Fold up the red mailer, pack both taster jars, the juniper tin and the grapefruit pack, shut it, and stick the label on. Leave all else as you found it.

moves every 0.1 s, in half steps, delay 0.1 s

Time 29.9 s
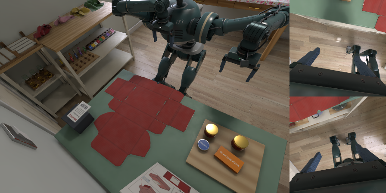C554 R511634443500600500424500565110e449591484 L589638367500600499423501563110e642602418

hold
R500496500 L500496500
R500486500e500486500 L500486500e500486500
R500470500e500470500 L500472500e500470500
R500458500e500458500 L500458500e500458500
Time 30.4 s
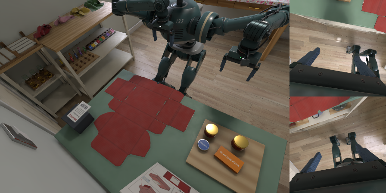C554 R511632443500600500424500565110e449590484 L589636367500600499423501563110e642600418

R500450500e502454500 L500448500e498452500
R500446500e502452502 L500446500e498450500
R500452500e500456500 L500452500e500454500
R500456500e500456500 L500456500e500456500
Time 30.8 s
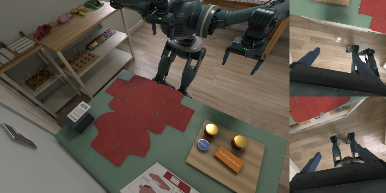C554 R511623443500600500424500565110e450580484 L589627367500600499423501563110e642591418

R500458500e500458500 L500458500e500458500
R500460500e500458500 L500460500e500460500
R500460500e500458500 L500460500e500460500
R500460500e500458500 L500460500e500458500
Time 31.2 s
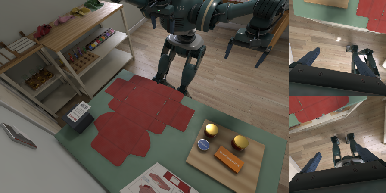C554 R511612443500600500424500565110e450571484 L589616367500600499423501563110e642581418

R500458500e500458500 L500458500e500458500
R500460500e500460500 L500460500e500458500
R500468500e498464498 L500468500e502464500
R500482500e498474498 L500482500e504476498
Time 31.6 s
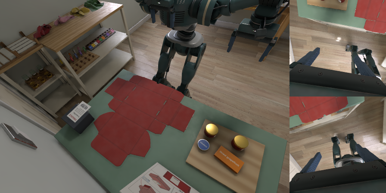C554 R511604443500600500424500565110e450562484 L589608367500600499423501563110e642572418

hold
hold
hold
hold
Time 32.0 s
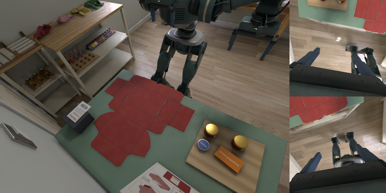C554 R511602443500600500424500565110e449559483 L589607367500600499423501563110e642570418

hold
B502502501
B509508505
B518516510
B527524514
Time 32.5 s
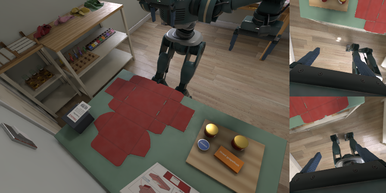C554 R511602440500600500423500564110e449559481 L590606365500600499422501563110e643570416

B533529517
B536532518
B535532519
B532528517
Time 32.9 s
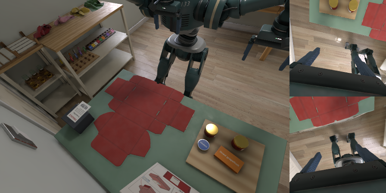C554 R515602422500600500420500560110e451559459 L597606351500600499419501559110e648570404

B526523514
B518516509
B508507505
hold
